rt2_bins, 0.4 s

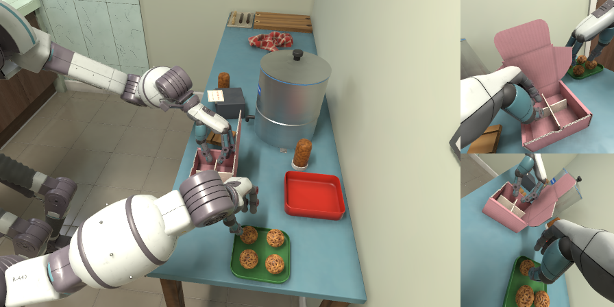R 919 -204 93, 29 0 -96, 24 97 7, 48, tips 21 24 153, 30 92 154, 6 92 155. L 816 19 82, 10 -30 -95, -99 4 -12, 14, tips 21 -41 153, 29 -75 154, 6 -76 154. Base. Camera 915 -686 759, -6 73 -68, 99 11 4

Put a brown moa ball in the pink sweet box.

0 128 128 128 128 128 128 152 128 128 128 128 128 128 128 128 128 109 171 164 140 110 97 200 128 133 128 129 123 128 128 124 128 128 128 128
